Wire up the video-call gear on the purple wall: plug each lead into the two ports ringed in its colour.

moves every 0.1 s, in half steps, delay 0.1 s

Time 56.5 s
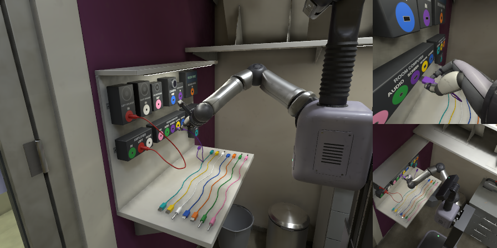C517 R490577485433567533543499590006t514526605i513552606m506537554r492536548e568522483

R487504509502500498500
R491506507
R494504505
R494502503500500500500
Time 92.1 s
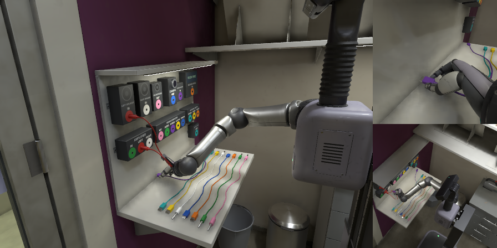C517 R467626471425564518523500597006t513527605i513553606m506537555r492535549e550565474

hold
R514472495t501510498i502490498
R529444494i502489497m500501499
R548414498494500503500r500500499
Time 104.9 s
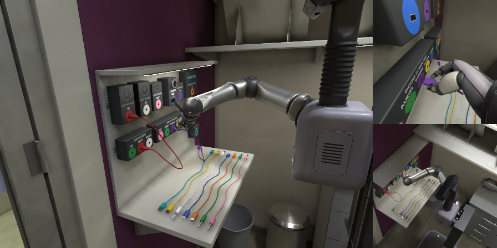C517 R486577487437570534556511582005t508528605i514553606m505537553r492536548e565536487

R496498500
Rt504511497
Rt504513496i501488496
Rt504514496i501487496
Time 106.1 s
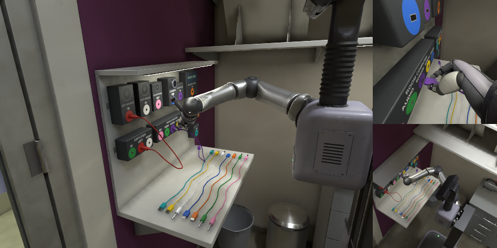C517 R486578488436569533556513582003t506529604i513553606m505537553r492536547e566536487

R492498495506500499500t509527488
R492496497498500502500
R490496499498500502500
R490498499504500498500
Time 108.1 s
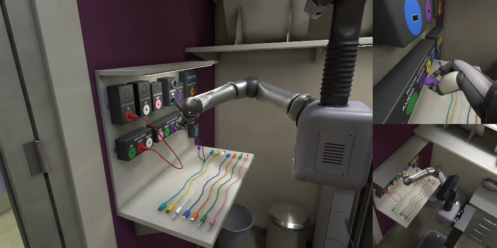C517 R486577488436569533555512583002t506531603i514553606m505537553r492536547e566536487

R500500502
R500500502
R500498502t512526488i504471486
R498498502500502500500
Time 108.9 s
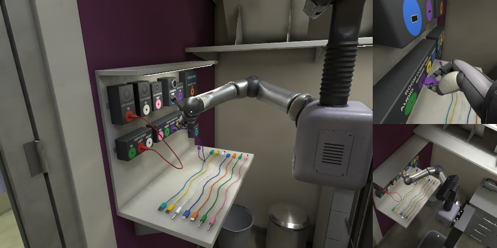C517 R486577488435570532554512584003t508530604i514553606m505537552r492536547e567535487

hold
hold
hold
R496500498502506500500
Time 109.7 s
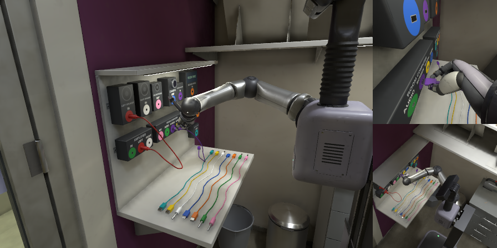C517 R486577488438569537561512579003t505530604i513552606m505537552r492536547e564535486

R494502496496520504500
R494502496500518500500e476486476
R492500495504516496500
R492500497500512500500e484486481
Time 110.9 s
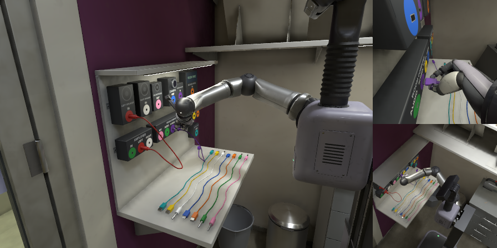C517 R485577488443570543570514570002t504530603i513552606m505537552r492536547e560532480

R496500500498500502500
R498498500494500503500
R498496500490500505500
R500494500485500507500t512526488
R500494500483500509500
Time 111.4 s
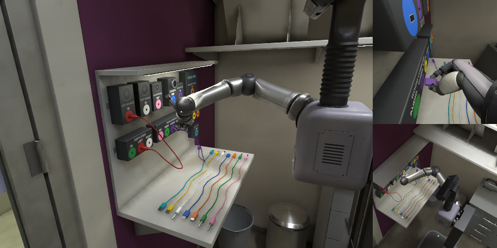C517 R485577488442570541570517570002t504530603i513552606m505537552r492536547e561532482

R498494500485500509500
R496496500494500505500
R494498499502500500500t510526488i505471486
R494500499500502500500
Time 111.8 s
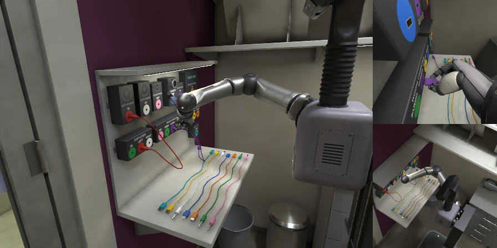C517 R485577488439571537569524568002t505530603i513552606m505537552r492536547e563532483

R492500501496504502500
R492500501496504502500
R490500501500502500500
R488502501502500500500
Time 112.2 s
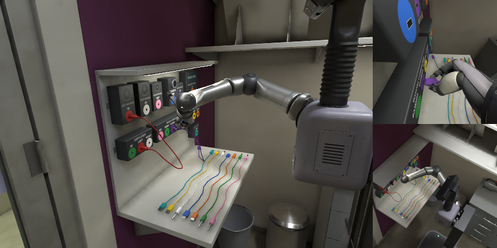C517 R485577488440571537570524567002t504531603i513552606m505537552r492536547e562532483

hold
R490502501500500502500
hold
hold
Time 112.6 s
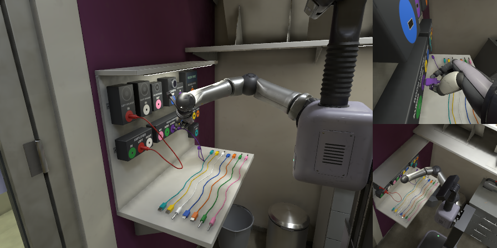C517 R485577488440571538570524567001t503531603i513553606m505537552r492536547e562532482

R492500497
R494498496
R495498494498500502500
R493496493496498502500
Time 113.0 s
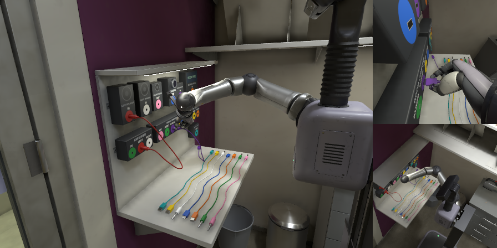C517 R485577488440571537570525567001t503531603i513553606m505537552r492536547e562532482

R493494493494498503500
R492494495494498505500
R492496497500500502500
R492498497506500499500
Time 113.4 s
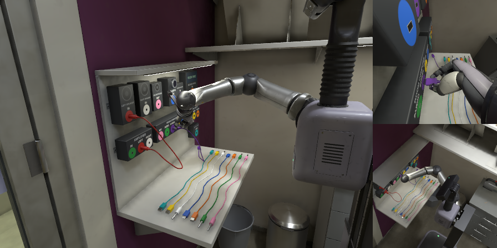C517 R485576488439571535570527566002t504531603i513553606m505537552r492536547e562532483

R490500497504500498500
R490502495500498502500
R488502495498498502500
R488500497502498500500
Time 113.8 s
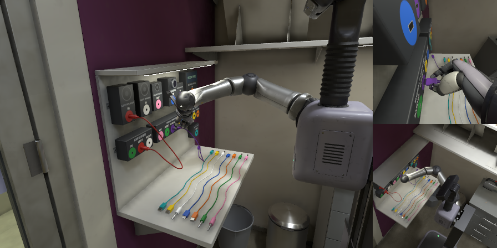C517 R485576488439571537570526566001t504531603i513553606m505537552r492536547e562532482

hold
R486500499500498500500
hold
R488502499
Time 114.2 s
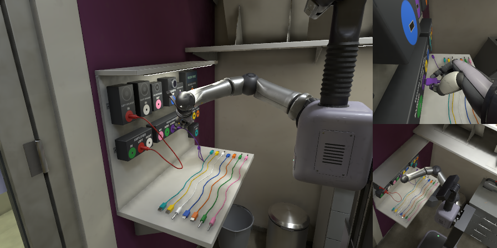C517 R485576488440571537570525567001t504532603i513553606m505537552r492536547e562532482

hold
hold
R488504497502500500500
R490506497504500500500
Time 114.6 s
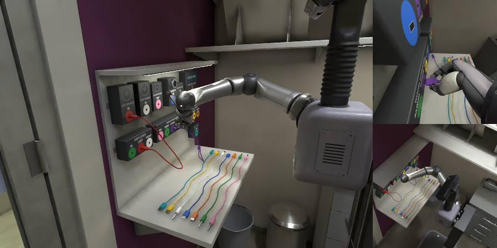C517 R485576488440571536570526567001t503532603i513553606m505537552r492536547e562532482

R490510497506500499500
R492510497
R492510499506498499500
R494508499506498499500
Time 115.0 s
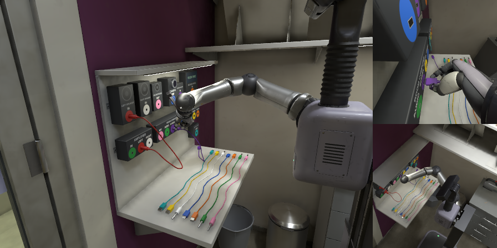C517 R485577488440571538571524567001t503532603i513553606m505537552r492536547e561532482

R496504498
R498502498t512524490i505471486
Rt510516494i503478491m500500502r500499502
Rt509501500i501493497m500499504r500499504
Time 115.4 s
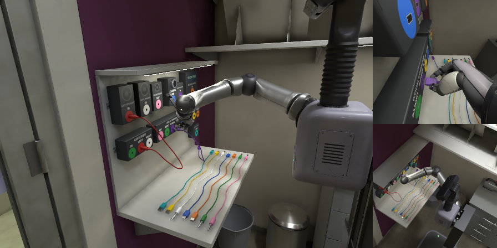C517 R485578488440570539570522568002t504531603i514553606m505537552r492536547e561532482

Rt508491501i499504499m500499508r500500506
Rt508489501i496506499m500501506r500500506
Rt507490501i498506500m500500505r500499504
Rt503495501i498503500m500500502r500499503
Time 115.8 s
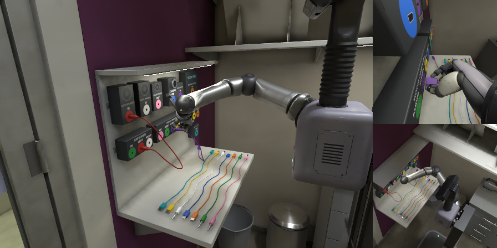C517 R485578488440570539570522568012t512523604i514557605m505537560r492535553e561532482

R502496496t500499501i499500500m500500502r500499502
Rt499501500
Rm500500501
hold
hold
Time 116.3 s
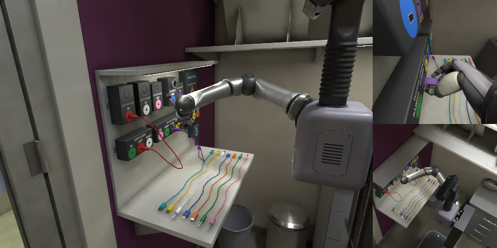C517 R485578488440570539570522568015t513520604i513558605m505537562r492534556e561532482

R506500497508490497500
R510502495516478495500
R515504493523470494500
R517504491524466496500i500499500
R521504490522468496500t500505499i501494499r500500499
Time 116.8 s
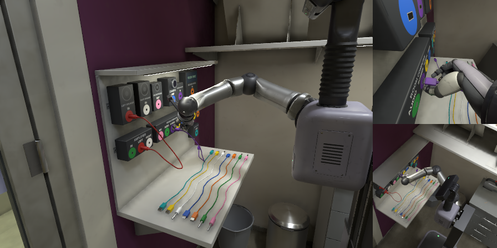C517 R486578488438569539565516575015t513520604i513558605m505537562r492534556e563531483

R523506488522470496500t499500500i500499500r500500499
R523506488520474496500t500507499i500494499m500500499
R523506488518476496500t499499500i499502500m500500501r500500501
R517504491t500499500m500500501r500500501
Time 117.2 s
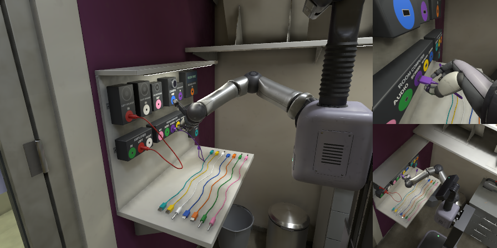C517 R489579486434566536552505585011t513523604i513555605m505537562r492534555e567530485

R511502493506490499500m500500501
hold
Rt500503500i500497500
Rt500504500
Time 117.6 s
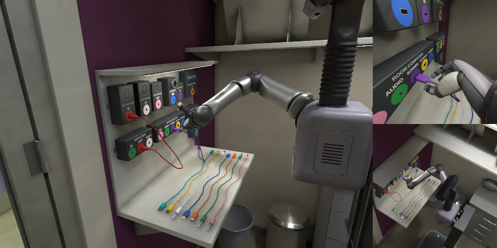C517 R491580485432564535545500589012t513522604i513557605m505537563r492534556e569530486

Ri500496500
Rt500503500i500496500
Rt500503500i500496500
Rt500503500i501496500
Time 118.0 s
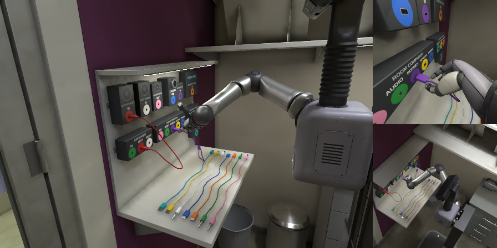C517 R491580485432565534545500589006t513526604i513552605m505536563r492534556e569530487

Rt500503500i501496500
Rt500503500i501496500
Rt500503500i500496500
Rt500503500i500496500
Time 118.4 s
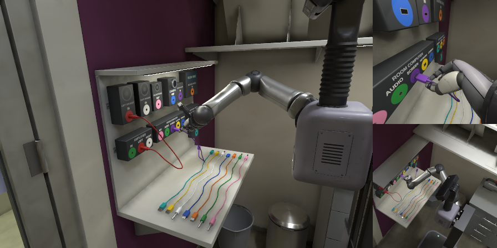C517 R491580485432565534545500589000t513529604i514548605m505536563r492534556e569530487

Rt500504500i500496500
R500498498t500502499i500497499
Rt501510497i502489496m500500498r500500498
Rt501517494i503483493m500500497
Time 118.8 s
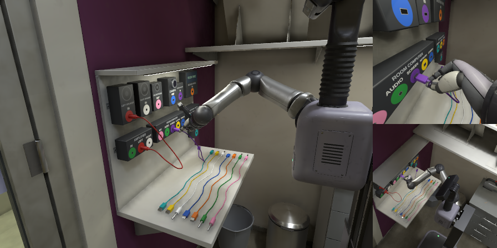C517 R491580485432565534545500589000t513531605i513546606m505536563r492534556e569530487

Rt502518493i504482492r500500497
R498498498i503483492m500500497
R496498500t501510497i502489496m500500497r500500498
Rt501507498i501493498r500500498
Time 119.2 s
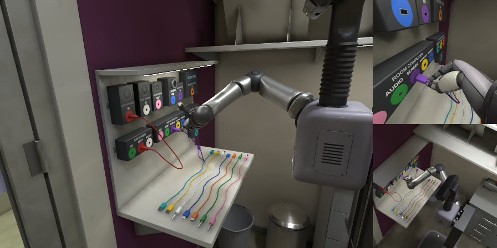C517 R491580486432565535545500589000t513532604i514544605m505537559r492534553e569530487

Rm500500497r500500498
R496498500r500500498
Ri501492497r500501498
Rr500501499
Rm500500501r500501500
Rr500500501
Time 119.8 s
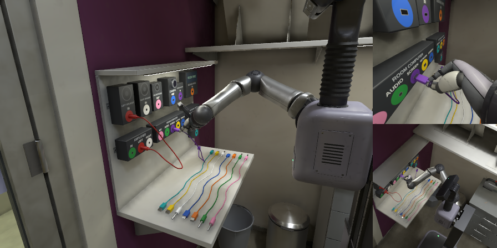C517 R491579486432565534545500589000t512532604i514544606m505537556r492535550e569530487

R500498498
R502498496m500500501
Rt501504498i500496498m500500502r500500502
R502498496t501498500i500504500m500500504r500499504
Rt500492501i498511501m500500505r500499504
Rt500492501r500499503
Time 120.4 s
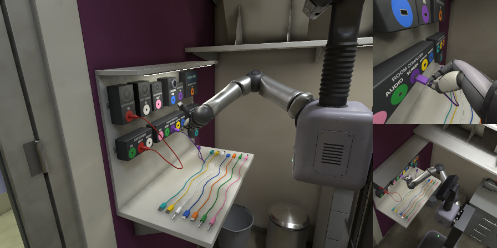C517 R491579486432565534545500589000t512533604i514544605m505536559r492534552e569529487

Ri499508500
Ri499503500r500500501
Ri500501500
hold
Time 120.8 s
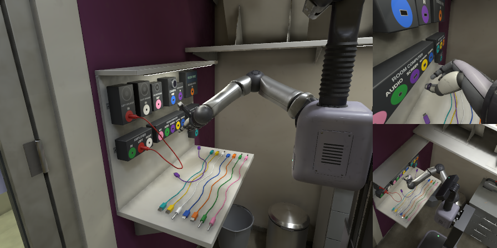C517 R491579486432565534545500589007t512525605i513554605m505537562r492534555e569529487

R500502498
R500504498
hold
hold
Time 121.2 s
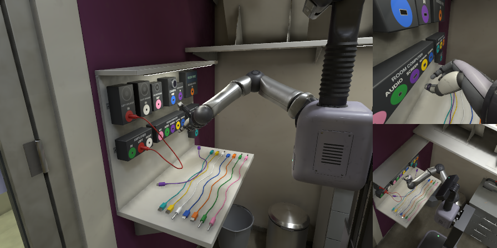C517 R491580486432564534545500589008t512525605i513553606m505537562r492534555e569530487

hold
hold
R514510479500494500500
R525526462498488502500e507516511
R525554448498480502500
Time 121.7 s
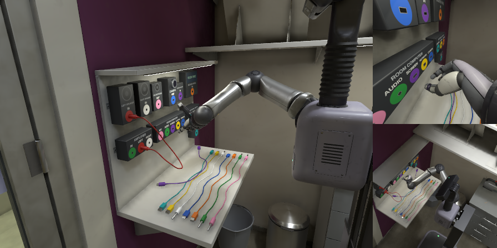C517 R491580485432564534545500589008t512525605i513553606m505537562r492534555e569530487

R513578441496472502500t500497500i500503500
R493600439498464500500t500495500i500505500
R479614436500458498500
R471622435504454496500
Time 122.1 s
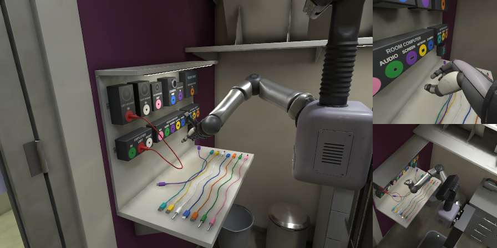C517 R493590477427564524533502594011t512523605i513556606m505537562r492534555e568534488

R467624437506452497500
R461620442504454498500
R456612452502460500500
R449598464500466502500
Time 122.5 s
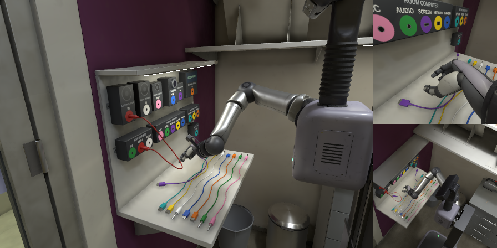C517 R488609468424565508510499599015t512520605i513558606m505537562r492534555e561542485

R446582473498474502500
R457554484
hold
R490510495500496500500
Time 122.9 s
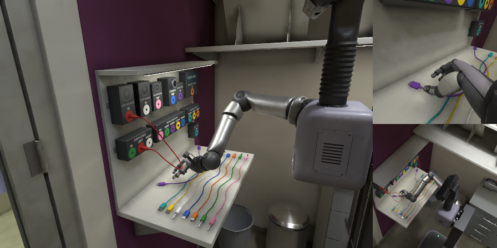C517 R480623463424564496495499600015t512520605i513558606m505537562r492534555e556550481

hold
hold
hold
R476506498500502500500
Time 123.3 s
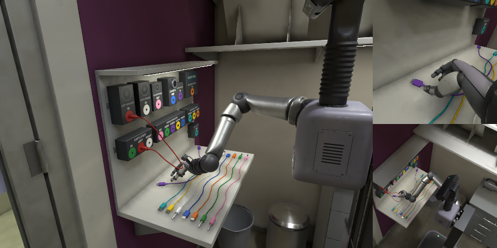C517 R479624462424564495493500600015t512520605i513558606m505537562r492534555e555551481

R454514496
R444522495
R448530494500502500500
R464534497
